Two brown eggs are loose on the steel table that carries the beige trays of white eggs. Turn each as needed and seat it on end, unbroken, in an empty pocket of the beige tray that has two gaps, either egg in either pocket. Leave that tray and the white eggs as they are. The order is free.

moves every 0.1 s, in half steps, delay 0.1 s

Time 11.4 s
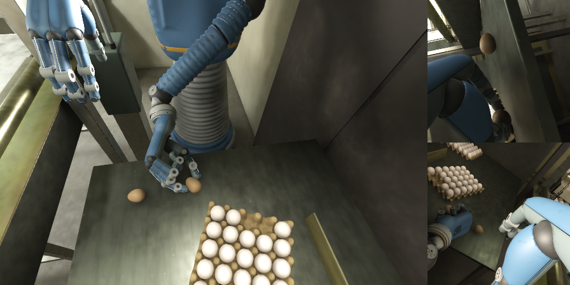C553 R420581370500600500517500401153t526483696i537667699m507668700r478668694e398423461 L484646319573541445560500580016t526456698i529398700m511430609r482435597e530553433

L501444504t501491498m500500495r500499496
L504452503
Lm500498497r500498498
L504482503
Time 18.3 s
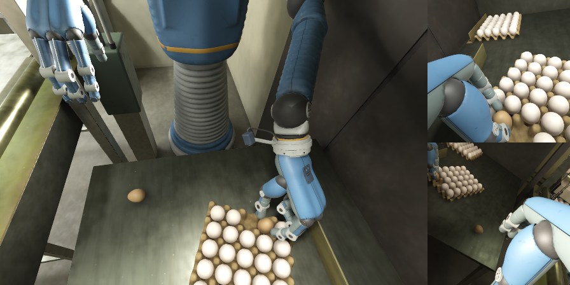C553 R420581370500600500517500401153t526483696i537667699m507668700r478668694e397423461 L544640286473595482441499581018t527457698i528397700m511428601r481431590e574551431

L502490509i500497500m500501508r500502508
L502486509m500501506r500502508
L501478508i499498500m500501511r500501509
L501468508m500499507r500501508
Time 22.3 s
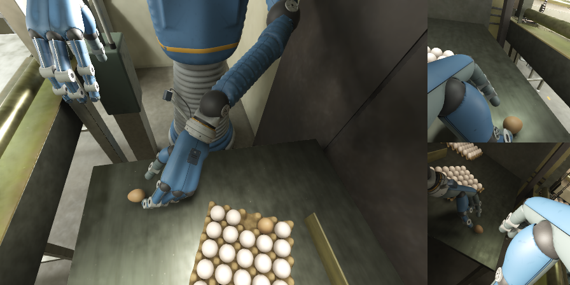C553 R420581370500600500517500401153t526483696i537667699m507668700r478668694e398423461 L456638310434574494490500600037t527469698i527382700m511430620r482436607e562566435

L501498506
hold
hold
L491512506
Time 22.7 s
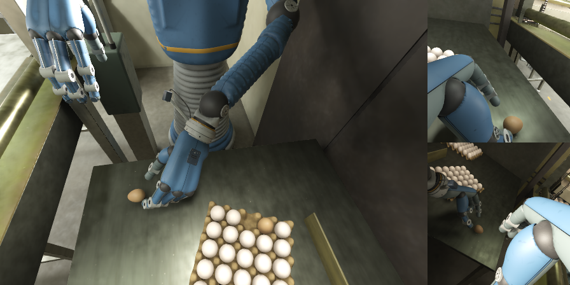C553 R420581370500600500517500401153t526483696i537667699m507668700r478668694e398423461 L456638310434574493490500600037t527469698i527382700m511430620r482436607e561566435

L479528506
L468540506500502500500
L466540506
L473532505
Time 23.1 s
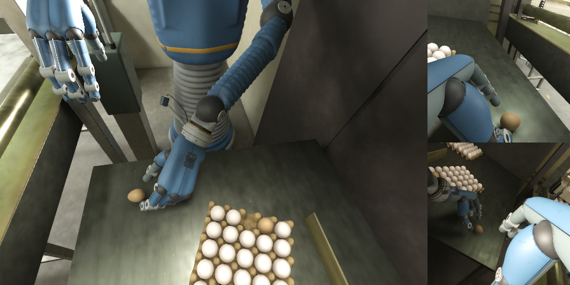C553 R420581370500600500517500401153t526483696i537667699m507668700r478668694e398423461 L453642310433574494491499600037t527469698i527382700m511430620r482436607e556567435

L479524504
L487514506498498500500
hold
hold
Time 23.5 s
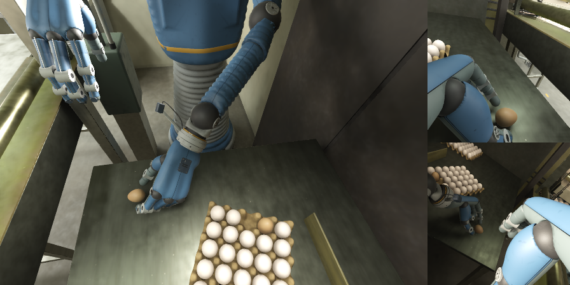C553 R420581370500600500517500401153t526483696i537667699m507668700r478668694e398423461 L449648309433574495492499600037t527469698i527382700m511430620r482436607e547568436

hold
L504492509
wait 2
Lt500494500i500504500
Li500505500
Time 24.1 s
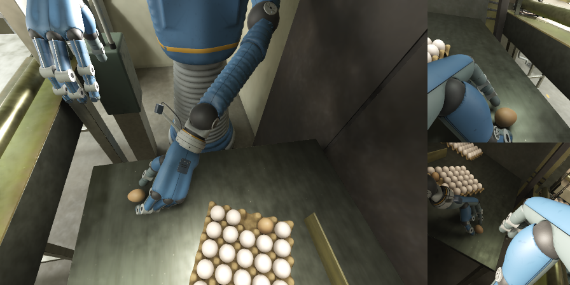C553 R420581370500600500517500401153t526483696i537667699m507668700r478668694e398423461 L449649309433574494491500600037t527469698i527382700m511430620r482436607e546568437

Lt500494500i500505500
Lt500495500i500505500
Lt500496500i501505500
Lt500496500i501505500
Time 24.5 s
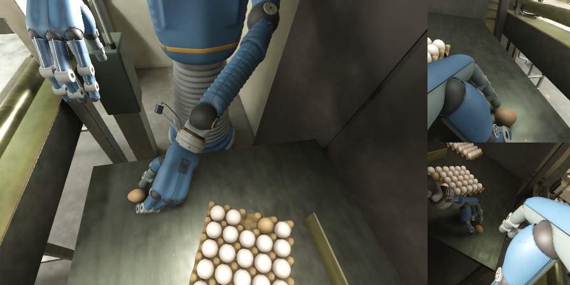C553 R420581370500600500517500401153t526483696i537667699m507668700r478668694e398423461 L449649309433574494491500600028t527462698i527387700m511430620r482436607e546568437

Lt500497500i500505500
Lt500497500i500505500
Lt500497500i500505500
Lt500497500i501505500
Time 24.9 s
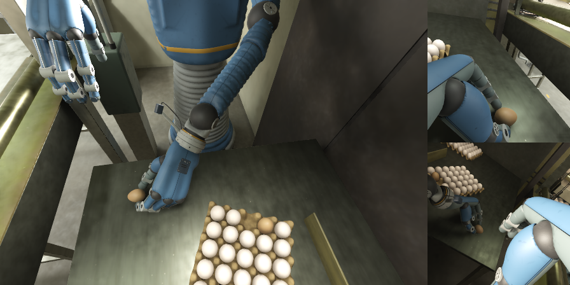C553 R420581370500600500517500401153t526483696i537667699m507668700r478668694e398423461 L449649309433574494491500600020t527457698i528393700m511430620r482436607e546568437

Lt500496500i500501500
Lt500498499i500503499m500500499r500500499
Lt500495499i500506499m500500496r500499496
Lt500494498i501508498m500501495r500500495
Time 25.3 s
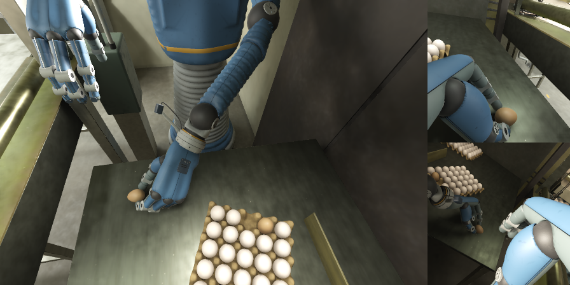C553 R420581370500600500517500401153t526483696i537667699m507668700r478668694e398423461 L449649309433574494491500600017t527456698i528395700m511430619r482436607e546568437

Lm500501495r500500495
L504488511t501492498i501508498m500500495r500500495
L502482511m500500495r500500495
L502472511t501491499m500500495r500499495
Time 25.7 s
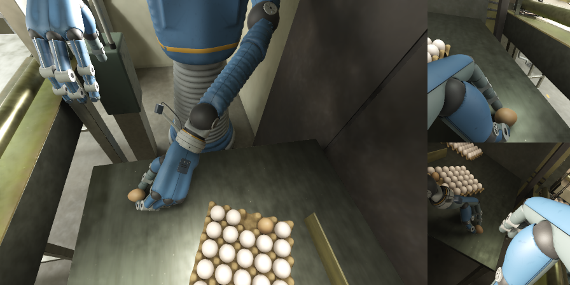C553 R420581370500600500517500401153t526483696i537667699m507668700r478668694e398423461 L449649309433574494491500600016t526456697i528397700m511430613r482435600e546568437

L502462511m500500495r500499496
L504452511m500500495r500499496
L504444511m500500495r500499496
L502440511i501508498m500500495
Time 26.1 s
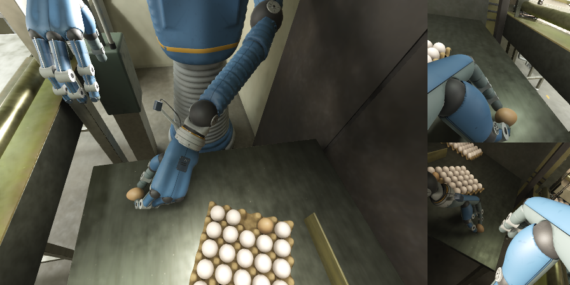C553 R420581370500600500517500401153t526483696i537667699m507668700r478668694e398423461 L449645309434574494490500600016t526455698i528397700m511430607r482434594e549567436

L502444511502502500500m500499496r500498497
L502458511
L502472511
hold
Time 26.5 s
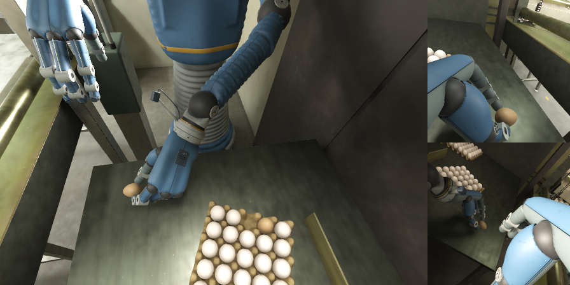C553 R420581370500600500517500401153t526483696i537667699m507668700r478668694e398423461 L448637309434574494491500600017t526455698i528397700m511429602r482432590e553563434

hold
hold
hold
hold
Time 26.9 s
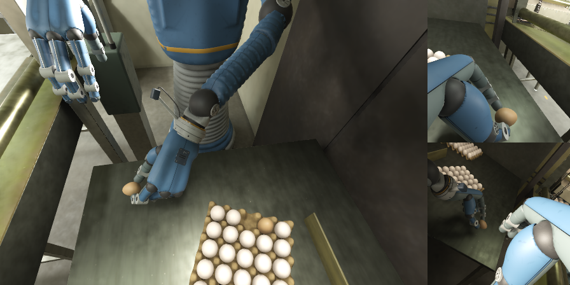C553 R420581370500600500517500401153t526483696i537667699m507668700r478668694e398423461 L449636309433574495491499600017t526455698i528397700m511429601r482432590e554563434

Le482490497
Le483476491
L501492508e482466488
Le482462488
Le480462488
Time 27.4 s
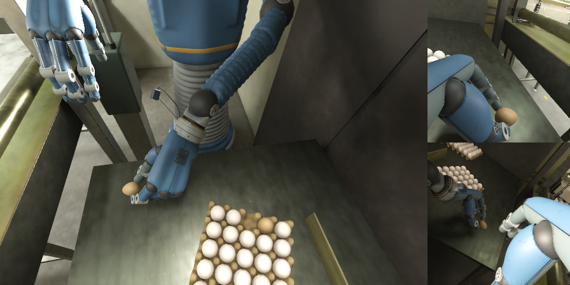C553 R420581370500600500517500401153t526483696i537667699m507668700r478668694e398423461 L448636309433574495491499600017t526455698i528397700m511429601r482432590e554560432

L504492509e480462488
Le478464490
Le477466492
L504490511e477470494
